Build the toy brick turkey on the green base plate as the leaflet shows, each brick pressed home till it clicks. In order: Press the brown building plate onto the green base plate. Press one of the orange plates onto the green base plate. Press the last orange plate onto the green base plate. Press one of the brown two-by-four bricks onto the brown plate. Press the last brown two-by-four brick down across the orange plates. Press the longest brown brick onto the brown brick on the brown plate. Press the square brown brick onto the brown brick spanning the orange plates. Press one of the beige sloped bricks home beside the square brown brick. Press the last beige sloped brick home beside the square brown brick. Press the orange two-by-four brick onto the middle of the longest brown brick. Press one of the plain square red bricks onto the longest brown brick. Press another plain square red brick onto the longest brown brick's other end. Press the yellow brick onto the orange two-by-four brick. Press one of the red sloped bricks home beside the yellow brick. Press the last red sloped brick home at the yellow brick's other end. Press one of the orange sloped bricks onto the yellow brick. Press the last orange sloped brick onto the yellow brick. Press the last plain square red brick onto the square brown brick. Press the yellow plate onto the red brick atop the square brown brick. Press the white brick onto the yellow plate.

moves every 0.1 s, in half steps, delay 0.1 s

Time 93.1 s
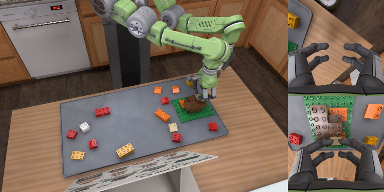C550 R567688408500600500473500596015t518485633i518516633m482513631r482487630e500620447 L595689449500600500569500573033t518525630i518475630m482475631r482525630e539645499

hold
hold
R497500500
R497504500
R497508500
R496512502
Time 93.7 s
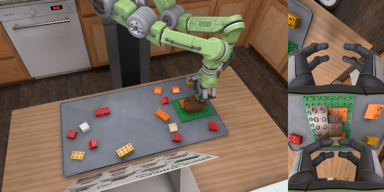C550 R567688408500600500473500596011t518487631i518513631m482513631r482487630e500620447 L595689449500600500569500573033t518525630i518475630m482475631r482525630e539645499

R496514502
R495518504
R495518504
R495516504 L500500500
R495502504t500499502m500499500r500501500
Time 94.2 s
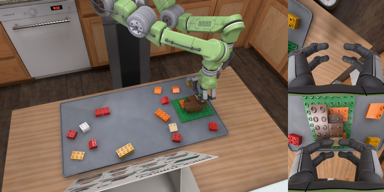C550 R567689408500600499473501596009t518487629i518513629m482513631r482487630e501620447 L594689450500600500569500573033t518525630i518475630m482475631r482525630e539645499

R495488504t500501500i500498500m500496498r500504498
R496486502t500503499i500496498m500494497r500506497
R496488502i500496498m500496498r500504498
Rt500499501i500502501m500504501r500497501
Rm500505502r500495502
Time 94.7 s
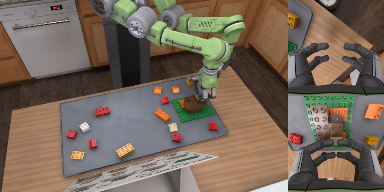C550 R567688408500600500473500596004t518489629i518510628m482508628r482492628e500620447 L595689449500600500569500573033t518525630i518475630m482475631r482525630e539645499

hold
hold
R489492491500486500500t500495501i500506501m500506501r500494501
R475486476500470500500t500491501i500509501m500509501r500491501
R454486455500446500500m500508500
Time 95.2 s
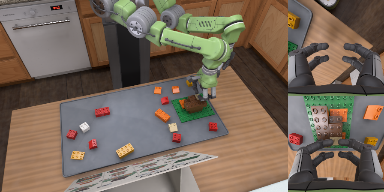C550 R566687407500600500469500595011t518486631i518514630m482514630r482486630e500620447 L595689449500600500569500573033t518525630i518475630m482475631r482525630e539645499

R437492437500424500500t500495500
R429496425500410500500
R425498420500406500500t500500499
R425506420500404500500
R426516423500404500500
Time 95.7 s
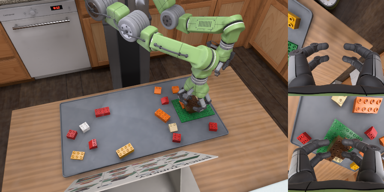C550 R552685391500600500418500557027t518478631i518522631m482521630r482478631e492620440 L594689449500600500569500573033t518525630i518475630m482475631r482525630e539645499

R429528425499408502500
R435536433499416502500
R449532448498436499500
R466522466498456499500
R482510484498478499500
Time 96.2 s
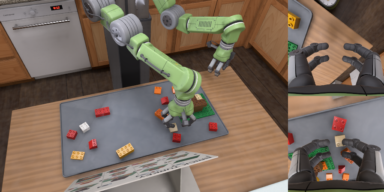C550 R535692373500600501401500486027t518479630i518522631m482521630r482478631e485618430 L595689449500600500569500573033t518525630i518475630m482475631r482525630e539645499

hold
hold
hold
hold
R497508500
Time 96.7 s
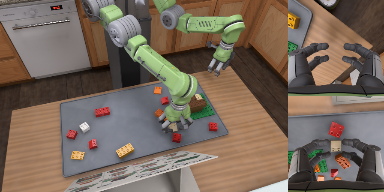C550 R534694371500600500403500476027t518479630i518522631m482521630r482478631e484618429 L595689450500600500569500573033t518525630i518475630m482475631r482525630e539645499

R497516500
R496516502
R498508503
hold
hold
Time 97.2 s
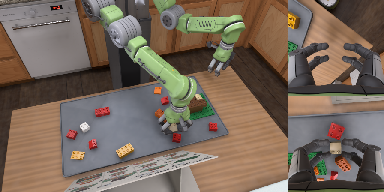C550 R533697371500600500403500476027t518479630i518522631m482521630r482478631e484619429 L595689449500600500569500573033t518525630i518475630m482475631r482525630e539645499

hold
R496500502t500505500i500495499m500495500r500506499
R499502502
Ri500495499m500495500
Rt500499500i500498499m500498499r500502499
Rt500500499i500496498m500495498r500504498
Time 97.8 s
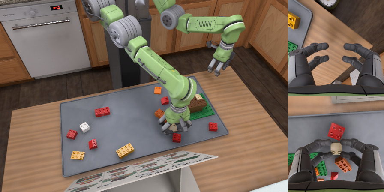C550 R534697370500600500403500476018t518483630i518517630m482519631r482483630e485618428 L595689449500600500569500573033t518525630i518475630m482475631r482525630e539645499

Rt500502498i500496498m500494497r500505497
Rt500503499r500505498
R496498502i500497499m500493497r500506497
R496492502t500501500r500507497
R496482502t500501499i500497499m500492496
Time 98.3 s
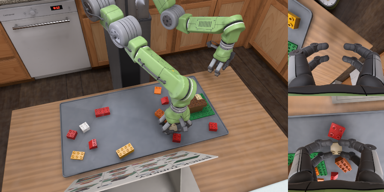C550 R533697371500600500403500476011t518485629i518513628m482518630r482483630e485619428 L595689449500600500569500573033t518525630i518475630m482475631r482525630e539645499

R498466503500502500500t500502499m500491496r500509496
R498454509500508500500i500497499m500490496
R506446522500530500500t500502499m500489495r500510495
R513448543500552500500t500498502i500505503m500497500r500502500
R517456556502572501500t500497503
